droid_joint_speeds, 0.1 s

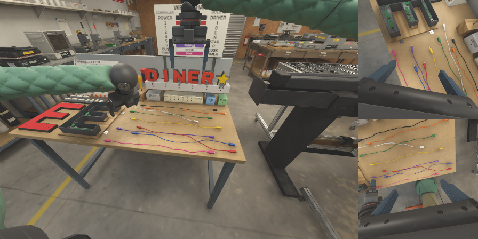R joints 116 25 -86 104 -64 98 -98, 640 50 1246, 0 0 -100, 0 -100 0, 110. L joints 109 65 -100 137 -107 107 -56, 592 344 1053, 32 42 -85, 82 -56 3, 110. Torso joints 601. Base. Head 8 38. Camera 147 16 1372, 77 11 -62, 14 -99 0

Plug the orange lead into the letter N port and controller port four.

[0.02, -0.01, 0.01, -0.02, 0.02, 0.02, -0.01, 0.00, 0.17, -0.05, -0.16, 0.04, -0.22, 0.14, -0.04, 0.00, -0.020, 0.000, 0.000, 0.00, 0.00, 0.00]
